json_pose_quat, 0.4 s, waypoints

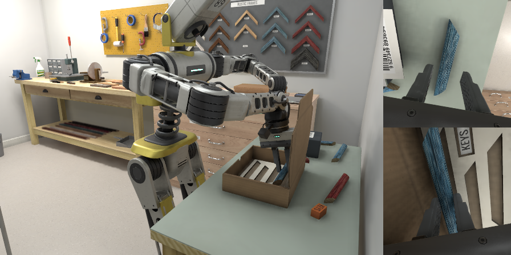R 448 -16 55, 24 -2 -97, -97 -8 -24, 21. L 296 336 59, 0 0 -100, -100 9 0, 44. Base. Camera 646 -805 417, -55 79 -29, 82 57 -1
{"right": {"position": [0.448, -0.016, 0.055], "rotation": [0.075, -0.729, 0.674, -0.096], "gripper": 0.021}, "left": {"position": [0.296, 0.336, 0.059], "rotation": [0.000, -0.674, 0.738, 0.002], "gripper": 0.044}, "base": [0.000, 0.000, 0.000]}

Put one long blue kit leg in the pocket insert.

{"right": {"position": [0.449, -0.016, 0.035], "rotation": [0.077, -0.728, 0.674, -0.096], "gripper": 0.000}}
